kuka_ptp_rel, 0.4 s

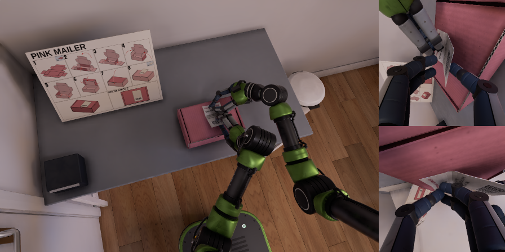R joints -2 18 83 42 -57 -159, 643 -26 855, -1 82 -57, -99 6 11, 0, tips 0 -5 145, 12 5 145, -12 4 147. L joints -40 13 103 -16 -106 44, 564 -30 878, 82 18 -55, -55 -4 -83, 18, tips 0 19 147, 12 -16 147, -12 -16 146. Torso joints 563. Base. Camera 269 222 1770, 32 -14 -94, -27 -96 5

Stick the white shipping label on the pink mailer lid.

R: PTP_REL {A1 0.00, A2 -0.09, A3 0.18, A4 -0.02, A5 -0.04, A6 0.04}
L: PTP_REL {A1 -0.84, A2 -1.05, A3 2.18, A4 0.09, A5 -1.31, A6 -0.34}
L: GRIP(14.7)
